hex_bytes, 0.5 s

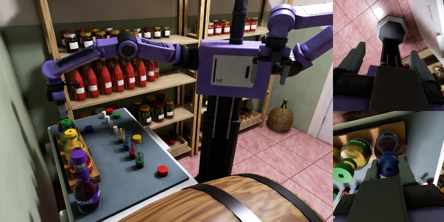R -490 497 911, -1 100 0, -52 0 86, 41. L 376 283 778, 0 100 0, -98 0 18, 94. Base. Camera 1522, 0 47 88, 100 0 0

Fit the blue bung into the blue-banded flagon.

7FF7FE818800800800C858008008008008008000008008007FD
